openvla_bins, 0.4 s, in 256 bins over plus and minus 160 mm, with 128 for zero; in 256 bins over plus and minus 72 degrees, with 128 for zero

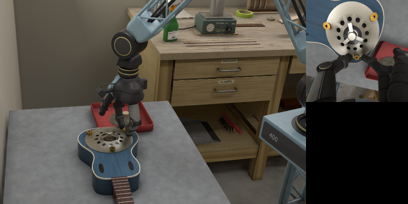R -87 75 1351, -8 88 46, -51 -43 74, 25, tips 0 -25 175, 30 108 170, 0 23 178, -30 109 169. Camera 780, 7 -88 -46

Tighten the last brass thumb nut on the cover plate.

129 127 127 128 128 128 51 128 127 128 128 136 121 128 128 128 128 133 124
